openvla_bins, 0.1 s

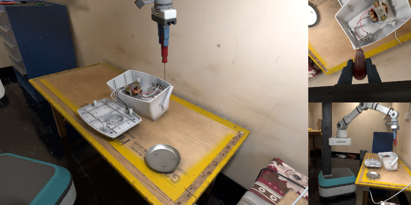R 37 -241 720, 4 79 61, -42 -54 73, 25. Base. Camera 528, 4 -85 -52

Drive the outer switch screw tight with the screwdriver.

128 128 128 126 94 102 1 128 128 128
